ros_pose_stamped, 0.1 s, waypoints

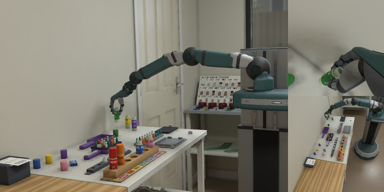R 91 -802 123, 0 -7 -100, 2 -100 7, 22, tips 15 28 124, 22 66 125, 4 65 125. Base. Camera 1925 463 487, -86 -50 -12, -50 86 -4
pose: {position: {x: 0.0906, y: -0.8016, z: 0.1232}, orientation: {x: 0.999, y: 0.009, z: 0.001, w: 0.036}}
gripper: {position: 0.0221}
thumb: {thumb_x: 0.0151, thumb_y: 0.0284, thumb_z: 0.1239}
index: {index_x: 0.0215, index_y: 0.0659, index_z: 0.1253}
middle: {middle_x: 0.0041, middle_y: 0.0653, middle_z: 0.1248}
base: {forward: 0.0000, left: 0.0000, turn_left: 0.000}

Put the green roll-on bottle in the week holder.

pose: {position: {x: 0.1407, y: -0.7588, z: 0.1426}, orientation: {x: 0.999, y: 0.006, z: 0.001, w: 0.035}}
gripper: {position: 0.0072}
thumb: {thumb_x: 0.0181, thumb_y: 0.0544, thumb_z: 0.1138}
index: {index_x: 0.0205, index_y: 0.0469, index_z: 0.1182}
middle: {middle_x: 0.0048, middle_y: 0.0577, middle_z: 0.1221}
